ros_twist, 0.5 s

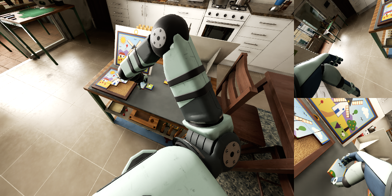R 529 -238 73, -4 -3 -100, 55 -83 0, 45, tips 12 9 105, 20 67 105, 6 67 105, -8 36 47. L 453 380 261, 0 0 -100, -99 -15 0, 81, tips 13 10 103, 18 -89 104, 3 -89 105, -11 -90 102. Base. Head -30 55. Camera 116 -35 576, 49 -29 -82, -50 -87 0

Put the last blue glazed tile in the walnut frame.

right_twist: {linear: {x: 0.151, y: 0.105, z: -0.014}, angular: {x: -0.04, y: 0.07, z: 0.09}}
right_gripper: {position: 0.031}
right_thumb: {thumb_x: 0.000, thumb_y: 0.000, thumb_z: 0.000}
right_index: {index_x: 0.000, index_y: 0.000, index_z: 0.000}
right_middle: {middle_x: 0.000, middle_y: 0.000, middle_z: 0.000}
right_ring: {ring_x: 0.000, ring_y: 0.000, ring_z: 0.000}
left_twist: {linear: {x: 0.000, y: 0.000, z: 0.000}, angular: {x: 0.00, y: 0.00, z: 0.00}}
left_gripper: {position: 0.081}
left_thumb: {thumb_x: 0.000, thumb_y: 0.000, thumb_z: 0.000}
left_index: {index_x: 0.000, index_y: 0.000, index_z: 0.000}
left_middle: {middle_x: 0.000, middle_y: 0.000, middle_z: 0.000}
left_ring: {ring_x: 0.000, ring_y: 0.000, ring_z: 0.000}
cmd_vel: {linear: {x: 0.000, y: 0.000}, angular: {z: 0.000}}
head: {pan: 0.00, tilt: 0.00}
